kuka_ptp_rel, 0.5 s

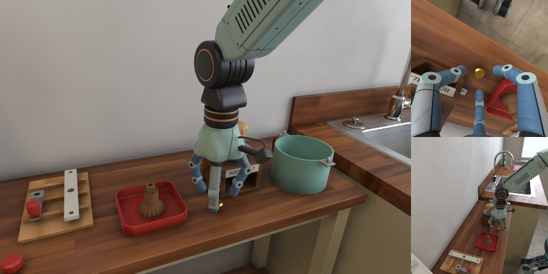R joints -4 8 115 -1 46 -77, 390 27 41, 0 0 -100, 14 99 0, 56, tips 0 -36 146, 32 18 146, -31 18 146. Torso joints 196. Base. Camera -8 287 381, 79 -45 -42, -49 -87 3

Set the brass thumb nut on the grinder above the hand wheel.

PTP_REL {A1 0.01, A2 1.75, A3 1.15, A4 -0.06, A5 -2.90, A6 0.07}
GRIP(44.6)
SET_thumb({thumb_x 0.0, thumb_y 6.5, thumb_z -1.1})
SET_index({index_x -6.2, index_y -3.8, index_z -1.1})
SET_middle({middle_x 5.5, middle_y -3.6, middle_z -1.1})
